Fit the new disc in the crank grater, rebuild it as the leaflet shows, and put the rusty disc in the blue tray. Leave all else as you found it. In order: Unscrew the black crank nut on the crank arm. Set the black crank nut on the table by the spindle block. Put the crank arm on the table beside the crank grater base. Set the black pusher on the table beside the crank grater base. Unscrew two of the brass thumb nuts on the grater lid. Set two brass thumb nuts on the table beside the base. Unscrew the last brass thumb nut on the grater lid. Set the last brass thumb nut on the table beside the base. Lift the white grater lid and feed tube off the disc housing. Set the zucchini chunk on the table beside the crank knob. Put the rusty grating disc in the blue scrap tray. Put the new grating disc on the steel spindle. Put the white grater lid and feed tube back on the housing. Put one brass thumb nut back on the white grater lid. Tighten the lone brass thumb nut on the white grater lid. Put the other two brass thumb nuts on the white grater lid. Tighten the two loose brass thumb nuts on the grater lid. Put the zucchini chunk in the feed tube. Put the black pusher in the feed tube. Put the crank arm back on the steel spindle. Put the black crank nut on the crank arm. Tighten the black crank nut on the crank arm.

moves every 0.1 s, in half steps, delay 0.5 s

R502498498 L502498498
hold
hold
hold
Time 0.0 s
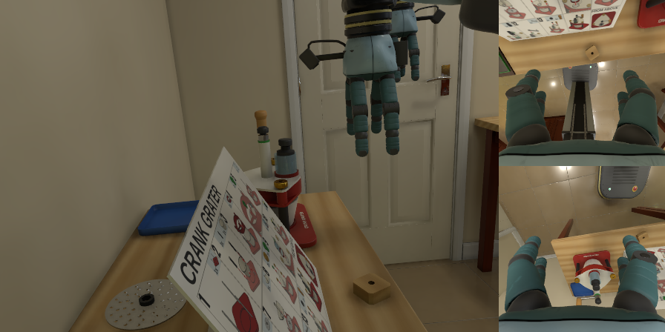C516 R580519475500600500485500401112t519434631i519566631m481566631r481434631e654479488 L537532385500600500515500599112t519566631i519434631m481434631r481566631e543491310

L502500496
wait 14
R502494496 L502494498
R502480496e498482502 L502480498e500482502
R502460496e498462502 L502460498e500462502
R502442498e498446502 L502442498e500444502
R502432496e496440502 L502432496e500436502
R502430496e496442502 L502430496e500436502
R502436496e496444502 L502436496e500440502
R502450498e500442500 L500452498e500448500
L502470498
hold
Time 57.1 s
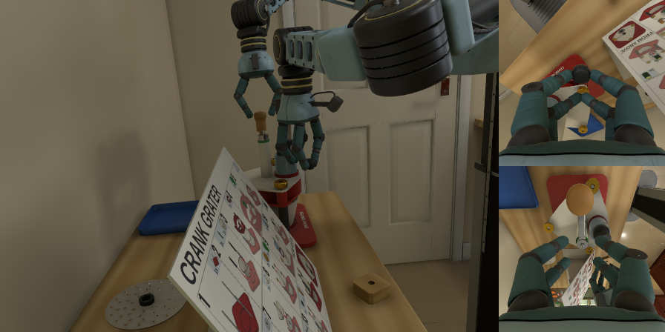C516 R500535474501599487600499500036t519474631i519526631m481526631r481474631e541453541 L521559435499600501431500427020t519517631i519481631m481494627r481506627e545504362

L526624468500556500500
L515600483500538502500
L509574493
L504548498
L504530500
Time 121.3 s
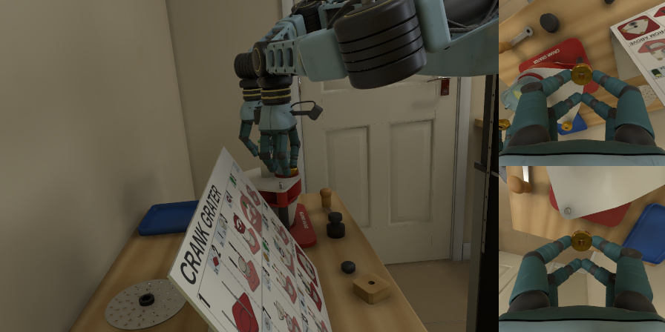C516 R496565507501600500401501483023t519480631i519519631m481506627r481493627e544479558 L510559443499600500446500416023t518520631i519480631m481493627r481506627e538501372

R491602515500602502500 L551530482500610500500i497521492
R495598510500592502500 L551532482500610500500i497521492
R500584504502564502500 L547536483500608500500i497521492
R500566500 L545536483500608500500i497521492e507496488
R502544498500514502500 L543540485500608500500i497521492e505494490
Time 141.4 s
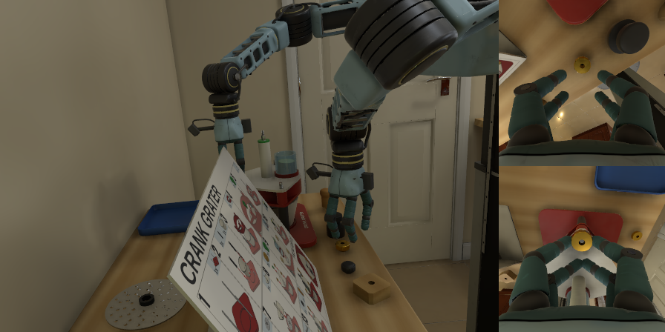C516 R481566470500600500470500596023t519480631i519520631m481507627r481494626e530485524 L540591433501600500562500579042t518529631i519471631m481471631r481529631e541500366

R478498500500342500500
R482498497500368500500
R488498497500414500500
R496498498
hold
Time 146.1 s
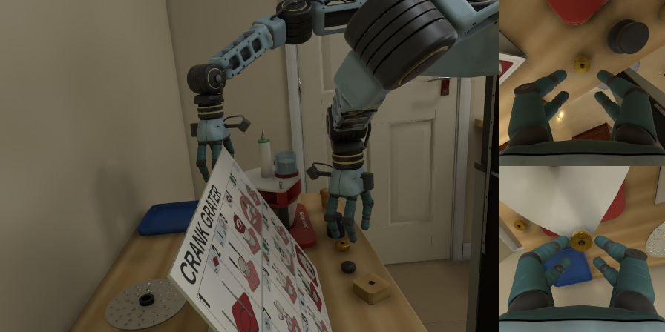C516 R472566471500600500468499405036t519474631i519526631m481525631r481474631e529482514 L540591433501600500562500579042t518529631i519471631m481471631r481529631e541500366

hold
Rt500505500i500495500m500495500
Rt500501500i500495500m500495500r500505500
Ri500499500m500495500
Rt500501499i500498499m500499500r500502500
Rt500507498i500491497m500494498r500506498
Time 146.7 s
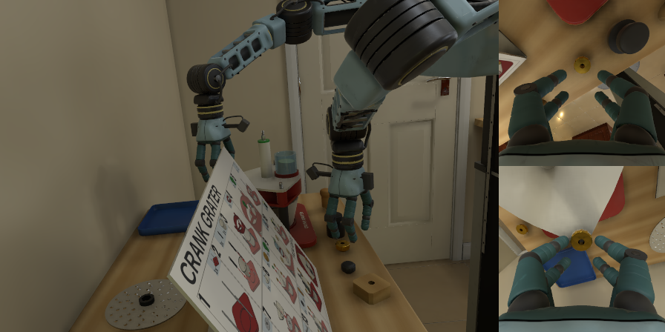C516 R472566471500600500466500406031t519477631i519524631m481523631r481477631e529482514 L540591433501600500562500579042t518529631i519471631m481471631r481529631e541500366

Rt500512496i500484494m500487495r500512495
Rt500515495i500479492m500483493r500517493
hold
R502498496500474500500i500479492r500507497
R503498488500430500500
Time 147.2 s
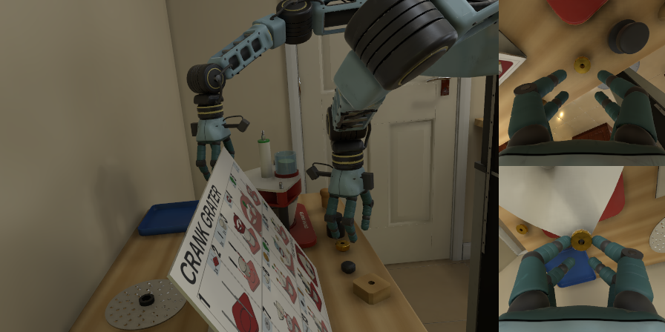C516 R472566471500600500466500406027t519478631i519521631m481518631r481482631e529482514 L540591433501600500562500579042t518529631i519471631m481471631r481529631e541500366

R503498482500386500500
R506498478500358500500
R510498477500346500500
R516498477500344500500
R519498481500342500500
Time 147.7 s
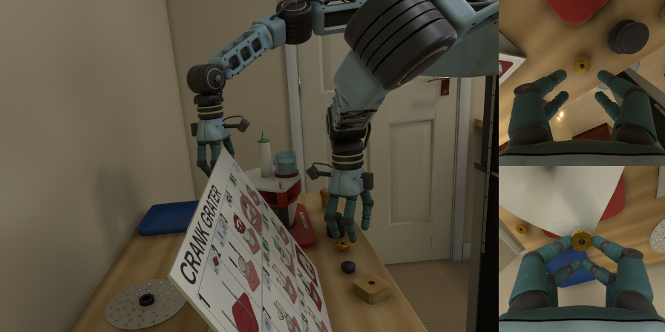C516 R472566470500600500472500404024t519480631i519520631m481506627r481494626e529483514 L540591433501600499562500579042t518529631i519471631m481471631r481529631e541500366

R523498486500342500500
R525498490500342500500
R528498496500342500500
R528498500500342500500
R528498506500342500500e502494524
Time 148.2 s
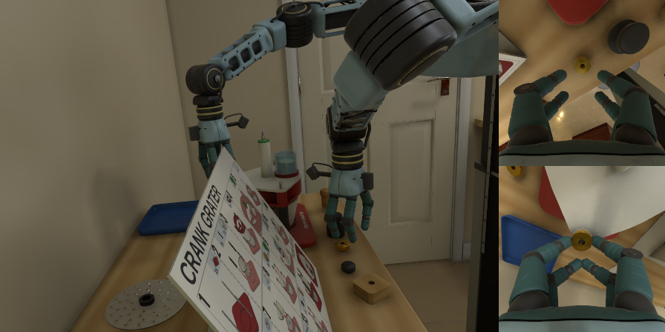C516 R472566466500600500562500421024t519480631i519520631m481506627r481494626e529485512 L540591433501600500562500579042t518529631i519471631m481471631r481529631e541500366

R525498512500344500500e500496524
R523498516500344500500e500494524
R519498519500344500500
R514498523500342500500
R510498525500342498500
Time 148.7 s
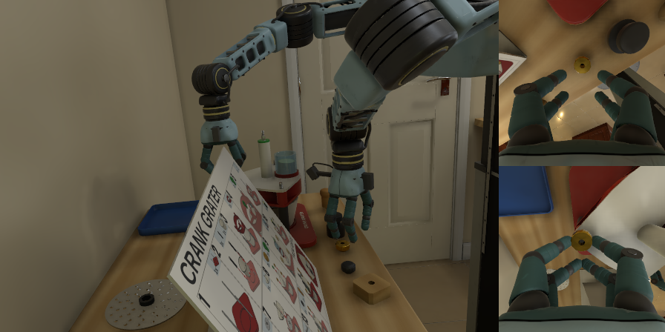C516 R477566464501600500599499517024t519480631i519520631m481506627r481494626e529485515 L540591432501600500562500579042t518529631i519471631m481471631r481529631e541500366

R504498526500342498500
R498498526500342500500
R494498524500342500500
R488498521500342500500
R485498519500342500500
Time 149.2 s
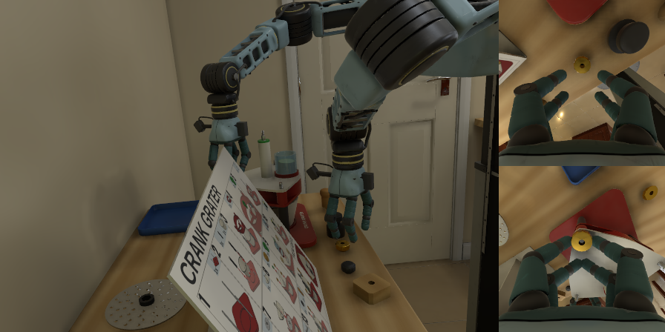C516 R481566468500600500533500594024t519480631i519520631m481506627r481494626e529484521 L540591433501600500562500579042t518529631i519471631m481471631r481529631e541500366

R481498515500342500500
R479498511500342500500
R478498504500342500500
R478498498500342500500
R482498497500368500500e498504476
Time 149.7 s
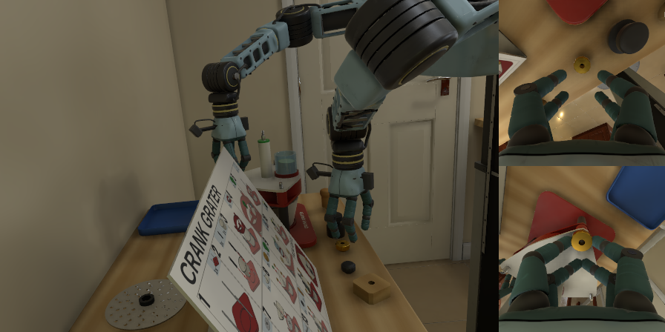C516 R480566472500600501433499574024t519480631i519520631m481506627r481494626e530485525 L540591433501600499562500579042t518529631i519471631m481471631r481529631e541500366

R490498495500414500500e499502482
R496498498
R500498498500484500500
R502498500
hold
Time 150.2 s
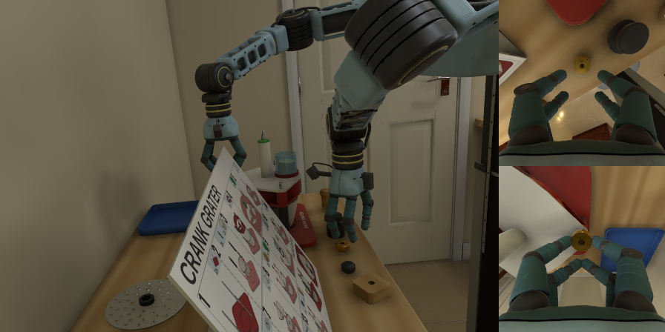C516 R475566474500600500403500477024t519480631i519520631m481506627r481494626e530488522 L540591433501600499562500579042t518529631i519471631m481471631r481529631e541500366

hold
R504498500500502500500t500510497i500484494m500496498r500504498
R504498500500504500500t500503499i500495498m500499499r500501499
Rt500499500i500501500m500501500r500499500
R504498500500506500500t500497500i500503500m500503500r500497500
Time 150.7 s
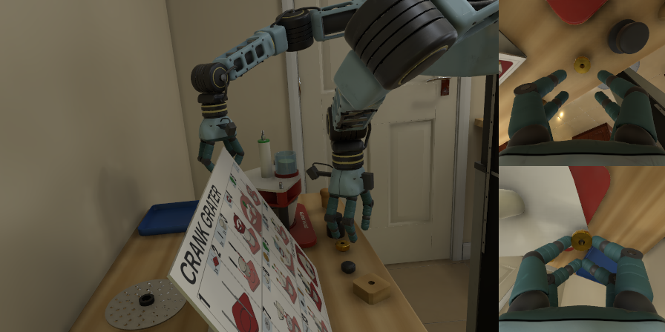C516 R474566473500600500413500451024t519480631i519520631m481506627r481494626e529488521 L540591433501600499562500579042t518529631i519471631m481471631r481529631e541500366

R504498500500510500500t500495500i500505500m500505501r500495501
R506498502500520502500t500494500i500506500m500513503r500488503
R512498503500558502500t500497500i500503500m500514503r500487503
R520498505500600500500t500500501m500512503r500488503
R524498504500632500500t500501500i500499500m500508502r500492502
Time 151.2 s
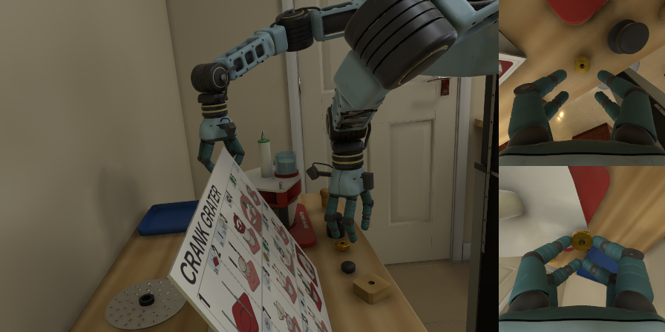C516 R474566473500600500412500453028t519478631i519522631m481507627r481492627e529488521 L540591433501600500562500579042t518529631i519471631m481471631r481529631e541500366

R526498500500648500500
R525498494500652500500r500497501
R523498490500654500500m500502500e500490500
R521500485500656500500e497488490
R519500481500656500500
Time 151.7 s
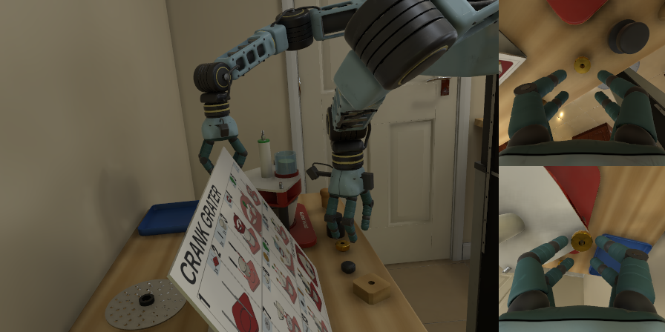C516 R476566474500600500400500494036t519474631i519526631m481523630r481477630e530487524 L540591433501600500562500579042t518529631i519471631m481471631r481529631e541500366

R514498479500656500500
R510498477500656500500
R504498476500656500500
R500498476500656500500
R494498477500656500500
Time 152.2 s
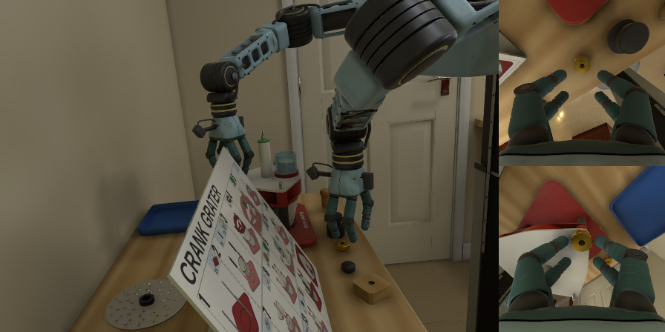C516 R480566472500600500445500583035t519474631i519526631m481526631r481475631e529484524 L540591433501600499562500579042t518529631i519471631m481471631r481529631e541500366

R489500479500654500500
R485500485500654500500
R483500489500654502500
R480498493502656502500
R480498497500656500500
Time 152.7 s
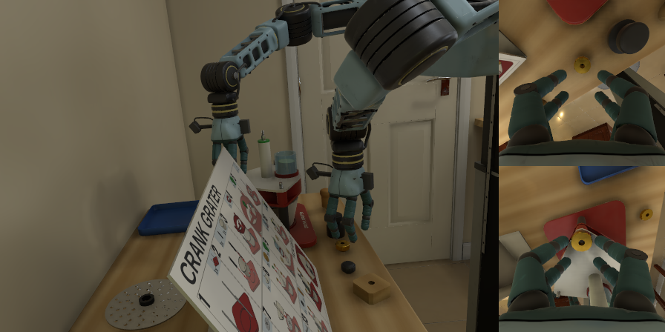C516 R480566467501600500546500589035t519474631i519526631m481526631r481475631e529484520 L540591433501600499562500579042t518529631i519471631m481471631r481529631e541500366

R478498502500656500500e502502474
R479498507500654500500e500500474
R481498513500654500500
R485498517500654500500
R488498521500656500500
